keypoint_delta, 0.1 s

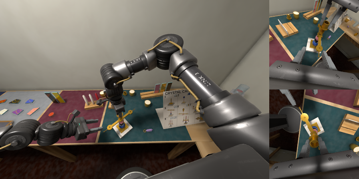R -96 489 311, 0 100 0, -47 0 88, 28. L -216 515 248, 64 61 46, 63 -8 -77, 55. Base. Camera 1521, 0 68 73, 100 0 0

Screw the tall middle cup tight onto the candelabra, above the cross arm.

R501500500498499504502499496 L509512507511489478530484491 B500500500
